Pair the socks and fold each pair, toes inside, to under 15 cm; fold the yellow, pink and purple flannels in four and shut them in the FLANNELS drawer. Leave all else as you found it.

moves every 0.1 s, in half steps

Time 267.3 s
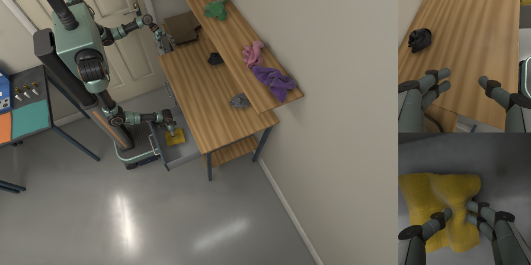C564 R428876436500600500474500596022t500471646i512511648m488509648e362778416 L428807578556574462421533449044t500531645i512470647m488470646e321772573

Ri500492499m500492499
Ri500496498m500496498
Rt500513497i500490495m500491495
Rt500522493i500485492m500485492
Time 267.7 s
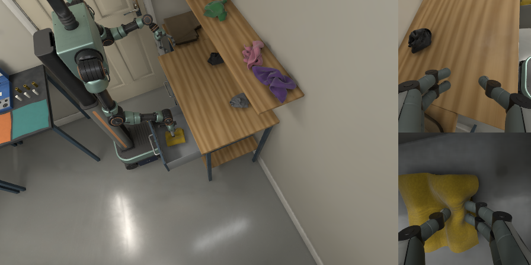C564 R428876436500600500474500596020t500470646i512507647m488506647e362778416 L428807577555574462421533449044t500531645i512470647m488470646e321772573

Rt500527490i500481490m500481490
Rm500483491
hold
hold
R499494497
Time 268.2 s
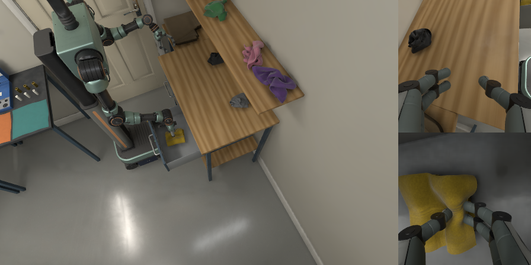C564 R428876436500600500473500596015t500472645i512505646m488503646e362778416 L428807577555574462421533449044t500531645i512470647m488470646e321772573

R499486497
R500482496
R501482496
R501482496
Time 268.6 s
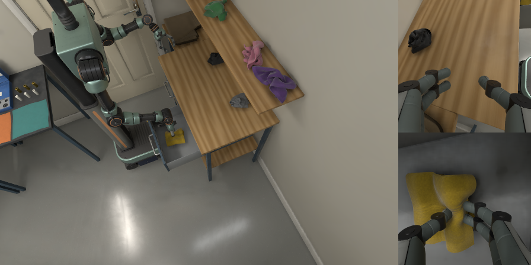C564 R428872436500600500474500596014t500473645i512505646m488503646e361777414 L428807577555574462421533449044t500531645i512470647m488470646e321772573

R501482498
R500476496504500501500
R503468493506500502500
R504466491506498502500
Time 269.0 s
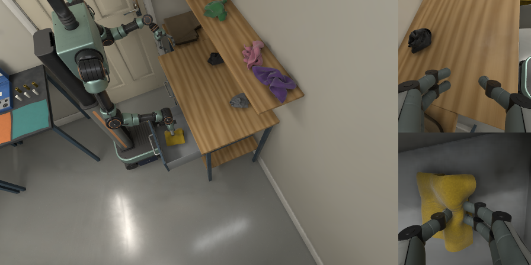C564 R429867435499600502473497596014t500473645i512505646m488503646e360777411 L428807577555574462421533449044t500531645i512470647m488470646e321772573

R502466490507498503500
R501466492507500503500
R503466493507500503500
R503468493507498503500
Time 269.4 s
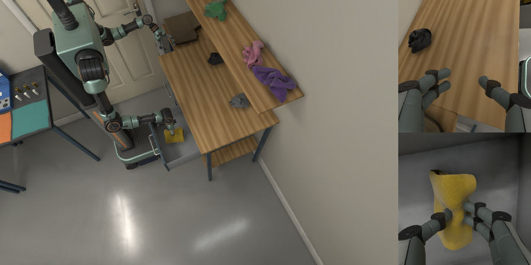C564 R429860433497600507473492596014t500473645i512505646m488503646e360775405 L428807577555574462421533449044t500531645i512470647m488470646e321772573

R503468493506498502500
R500480496
R499492497502500501500
hold
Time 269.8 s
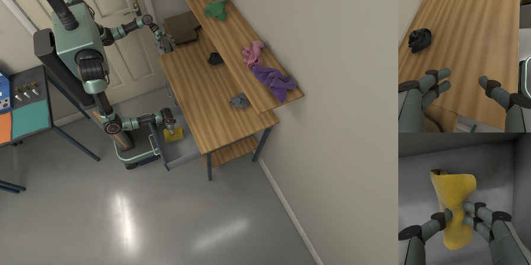C564 R430857432496599510472490596014t500473645i512505646m488503646e361774401 L428807577555574462421533449044t500531645i512470647m488470646e321772573

R500498500
hold
hold
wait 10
R499472502504498500500
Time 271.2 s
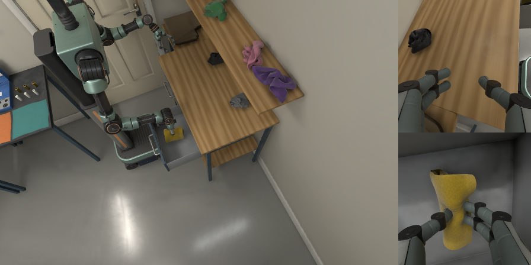C564 R430857433496599510472489595014t500473645i512505646m488503646e361774401 L428807577555574462421533449044t500531645i512470647m488470646e321772573

R499444502508498501500
R499434502511498504500
R497436501511498504500
R499434504511498504500
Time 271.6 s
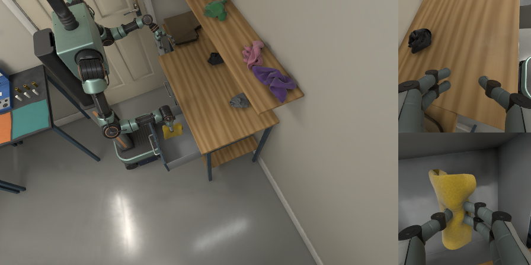C564 R430843433494598517471482594014t500473645i512505646m488503646e362770393 L428807577555574462421533449044t500531645i512470647m488470646e321772573

R499434504509498504500
R499434504511498504500t500523492
R500434504511496504500
R505430510516496504500
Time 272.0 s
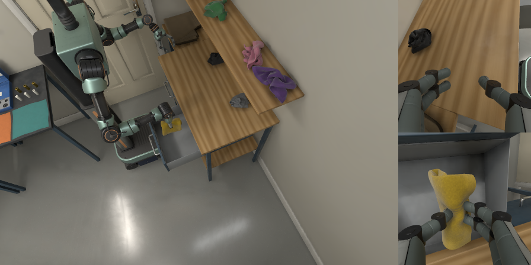C564 R430829435491597524470474592014t500473645i512505646m488503646e366764383 L428807577555574462421533449044t500531645i512470647m488470646e321772573

R509426516520496503500
R510426519521496502500
R512426520521496502500
R512424520523496502500
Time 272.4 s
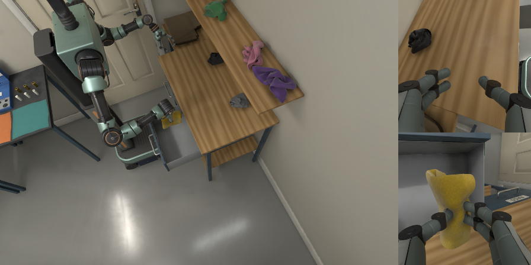C564 R432813439488592538468460586013t500474645i512505646m488503646e373754372 L428807577555574462421533449044t500531645i512470647m488470646e321772573

R515426523523496502500
R526444532516498498500
R539460543511502494500
R545468551507502492500
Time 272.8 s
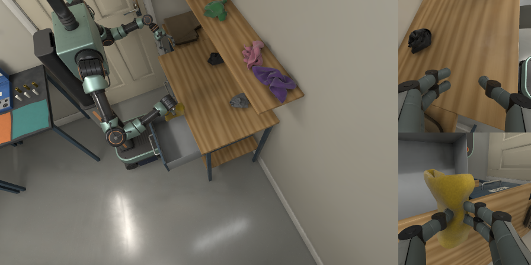C564 R439802447490587547467452581013t500474645i512505646m488503646e380751371 L428807577555574463421533449044t500531645i512470647m488470646e321772573

R548470553505502491500
R548470553505502491500
R547470550507502492500
R547468550507502492500
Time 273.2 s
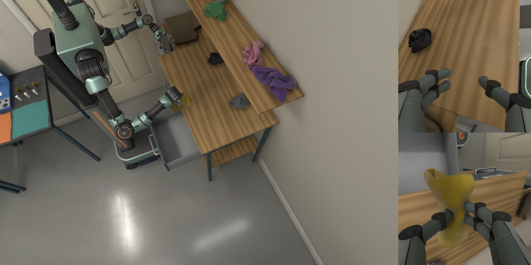C564 R450796458495586551465451579013t500474645i512505646m488503646e385762385 L428807577555574463421533449044t500531645i512470647m488470646e321772573

R544470547505504491500
R525482529
R509492510501500496500
R498496499
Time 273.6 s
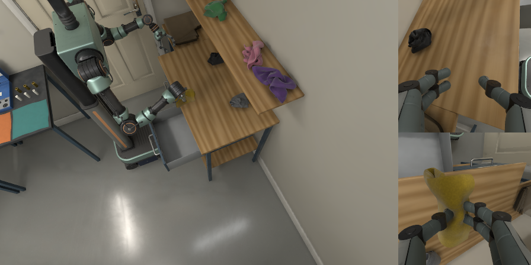C564 R455793463499585553464450579013t500474645i512505646m488503646e389766394 L428807578555574462421533449044t500531645i512470647m488470646e321772573

hold
hold
hold
hold
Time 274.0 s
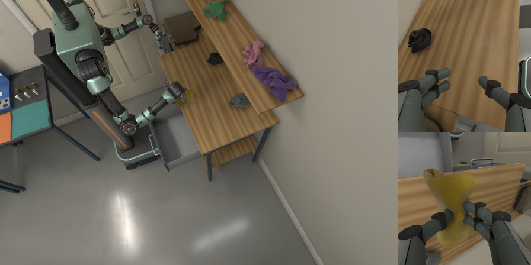C564 R455793463499585553464450579013t500474645i512505646m488503646e389766394 L428807577555574463421533449044t500531645i512470647m488470646e321772573

hold
R498498499
R500498500 L500496496
R505494510503500499500 L506492479494502498500
R511492521 L515486461489504496500
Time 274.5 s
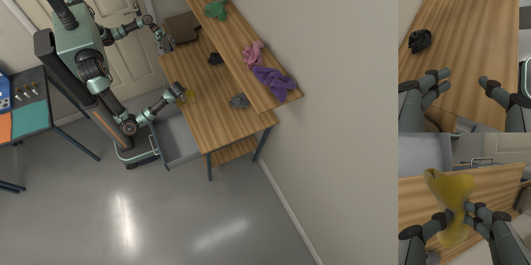C564 R455793464499585553464450579013t500474645i512505646m488503646e389766395 L428807576556573461421533449044t500531645i512470647m488470646e321772572

R515490527505502498500 L519482450487506495500
R517490528 L520482448487506495500
R514488525503500497500 L519482450487506495500
R513488527504500495500 L519482450487506495500
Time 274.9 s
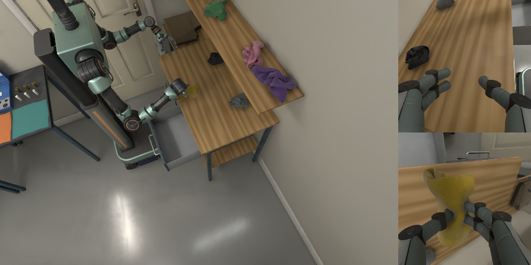C564 R459791470501583556464448578013t500474645i512505646m488503646e392769403 L433803565556567452420531449044t500531645i512470647m488470646e326775566

R513490527506500496500 L519482450487506495500
R515490527505502498500 L519482450487506495500
R515488527505502498500 L519482450486506497500
R515488527503500497500 L519482450486506497500
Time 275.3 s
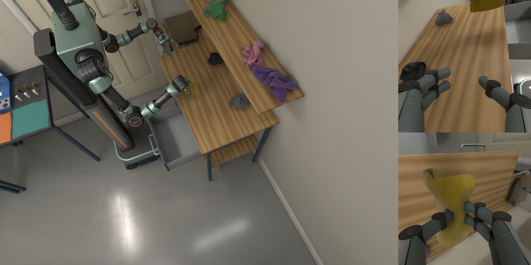C564 R463789476503581558463446576013t500474645i512505646m488503646e394770409 L438799554556561443418529450044t500531645i512470647m488470646e331776559

R515488527503500497500 L519482450485504494500
R513490527505500498500 L519482450485504494500
R513488527506502496500 L519482450487506495500
R514488525504502495500 L519482450487506495500
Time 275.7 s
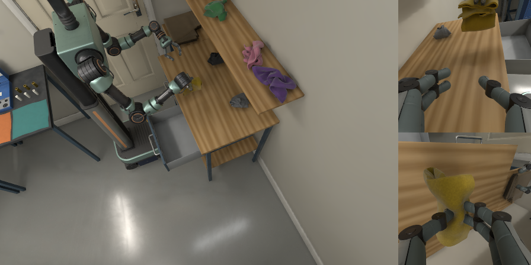C564 R466787481505579561462445575013t500474645i512505646m488503646e396771416 L442796543556552436417526450044t500531645i512470647m488470646e336776552

R515488527503500497500 L518484449487506495500
R515490527505500498500 L519484450487506495500
R515490527505502498500 L519482450487506495500
R514490525503502497500 L519482451487504495500
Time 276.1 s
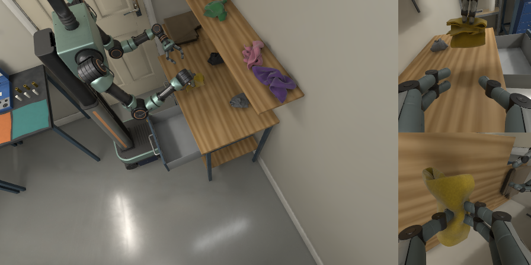C564 R470785487507577563462444573013t500475645i512505646m488503646e398771422 L447792532554544428416524451044t500531645i512470647m488470646e341776545

R507492516503500497500 L509490471493502497500
L502494490
hold
hold
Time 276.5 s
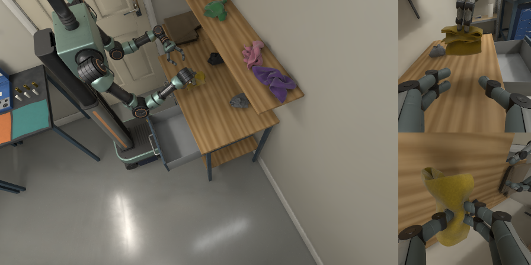C564 R471785489508576564461443573013t500475645i512505646m488503646e399770424 L448791528554541427416524451044t500531645i512470647m488470646e342776543

hold
hold
hold
L497500501
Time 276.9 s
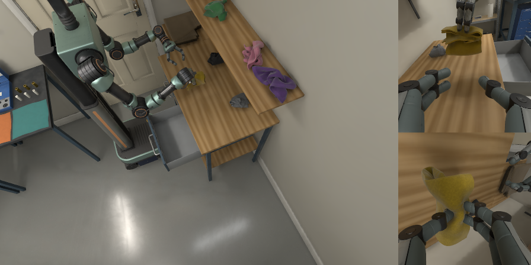C564 R471785489508576564461443573013t500475645i512505646m488503646e399770424 L448791528554541427416524451044t500531645i512470647m488470646e342776543

hold
hold
hold
R496518505498500506500 L489502511504498500500
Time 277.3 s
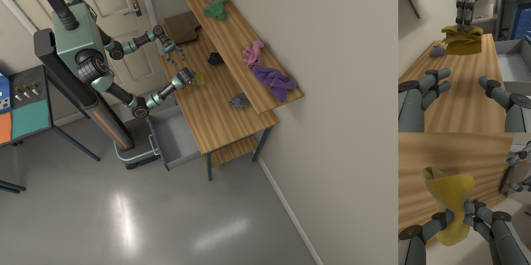C564 R471785489508576564462443573013t500475645i512505646m488503646e399770424 L448791528554541427416524451044t500531645i512470647m488470646e342776543

R495540509498500510500 L481506523510496502500
R493550512498500512500 L477510527513496501500
R493550512498500512500 L477510527513496501500
R495550513498498512500 L477510527515496501500
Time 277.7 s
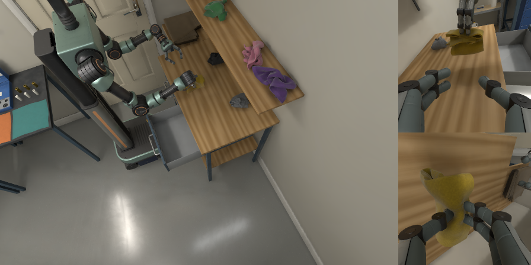C564 R470796492500578563467441574013t500475645i512505646m488503646e398771428 L444794534556548433417528451044t500531645i512470647m488470646e338777545

R496548511498500510500 L477508526515496501500
R495548509498500510500 L477508526513496501500
R494550510498500512500 L477510526513494501500
R494550510498500512500 L477510526513494499500
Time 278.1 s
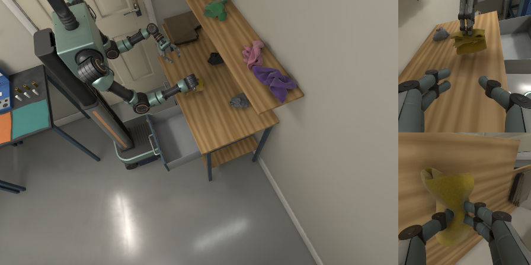C564 R470807494493579561471440574012t500475645i512505646m488503646e399771431 L440796540558554440419532451044t500531645i512470647m488470646e332778547

R495544509498500510500 L478508524513496501500
R496528505 L485504516508498501500
R497508501499500502500
R498498499
